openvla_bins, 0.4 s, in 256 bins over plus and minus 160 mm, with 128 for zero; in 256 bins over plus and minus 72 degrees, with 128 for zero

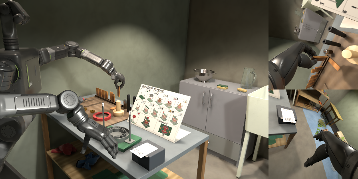R -130 228 799, -1 96 28, 100 2 -4, 96, tips 15 -12 123, 21 106 124, 4 106 125, -13 107 122, -28 104 102. L -116 -17 1620, -17 74 65, -92 11 -37, 3, tips 15 -37 124, 23 -56 125, 6 -54 126, -10 -42 57, -22 -41 51. Base. Camera 1434, 1 -96 -28

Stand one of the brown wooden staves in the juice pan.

128 128 128 128 128 128 255 128 128 128 128 128 128 128 128 128 128 128 128 128 128 128 143 127 41 131 156 136 0 128 128 128 128 128 128 128 128 128 127 127 127 128 128 128 128 128 128
